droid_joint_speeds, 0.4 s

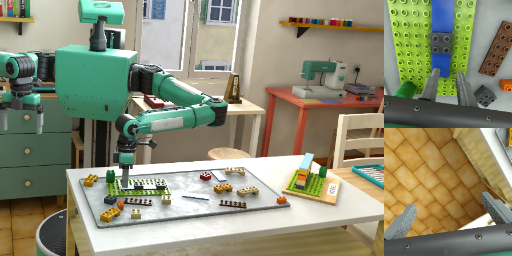R joints 102 25 -91 86 -80 94 -119, 633 -87 1000, 0 1 -100, 0 100 1, 110. L joints 81 50 -87 103 83 -88 -26, 584 264 827, 0 0 -100, 98 19 0, 28. Torso joints 538. Base. Camera 2073 570 1514, -95 -6 -29, -9 99 9

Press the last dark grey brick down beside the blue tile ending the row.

[0.00, 0.00, 0.00, 0.01, 0.00, 0.00, 0.00, 0.00, 0.05, -0.28, 0.03, -0.43, 0.02, -0.04, -0.75, 0.58, 0.001, 0.000, 0.000, 0.000]
